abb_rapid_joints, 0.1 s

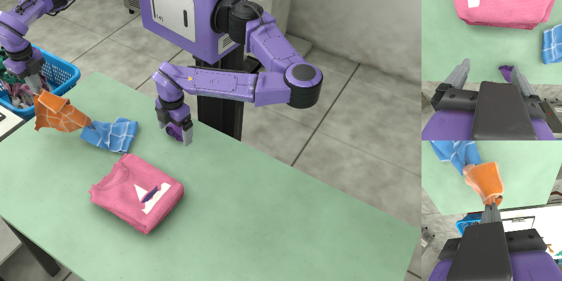R joints 78 34 115 85 -52 -136 -3, 562 -166 1036, 0 0 -100, 98 19 0, 2. L joints 87 72 88 134 -61 -106 94, 368 232 963, 0 0 -100, -2 -100 0, 94. Torso joints 782. Base. Camera 878 828 1835, -48 -43 -76, -66 75 0
T_ROB_R: MoveAbsJ [77.7,33.6,114.8,85.4,-51.5,-135.6,-2.5], vmax, fine, tool0;
T_ROB_R: g_MoveTo 2.4;
T_ROB_L: MoveAbsJ [86.8,72.2,88.1,134.3,-60.6,-105.7,94.3], vmax, fine, tool0;
T_ROB_L: g_MoveTo 94.0;
Set_torso [782.0];
Set_base [0.0,0.0,0.0];

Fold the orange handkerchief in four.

T_ROB_R: MoveAbsJ [82.3,32.1,113.6,84.6,-45.4,-139.4,0.7], vmax, fine, tool0;
T_ROB_R: g_MoveTo 1.0;
T_ROB_L: MoveAbsJ [86.6,72.2,88.1,134.3,-60.9,-105.5,94.2], vmax, fine, tool0;
Set_torso [783.0];
Set_base [-0.2,0.0,0.0];
